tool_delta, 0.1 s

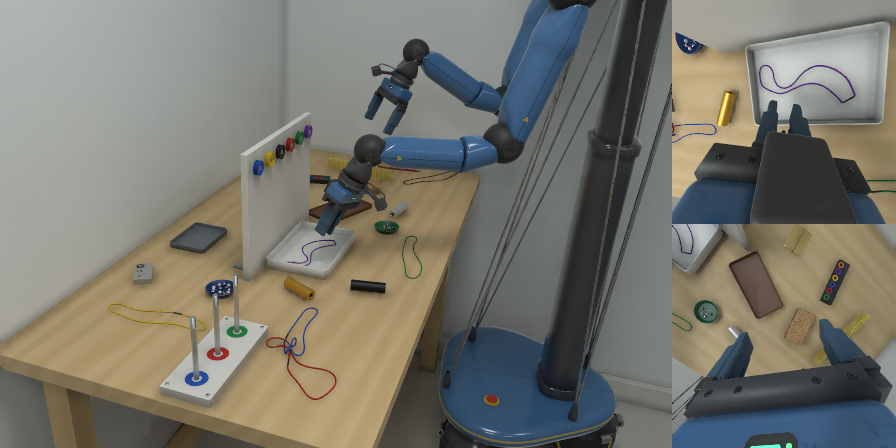R 147 514 1805, -41 91 -6, -49 -17 86, 94. L 0 660 1378, -43 90 0, 54 26 81, 20. Base. Camera 756, 2 42 91, 100 -4 0

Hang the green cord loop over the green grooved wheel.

R500500500 L489516472503495517500 B500500500
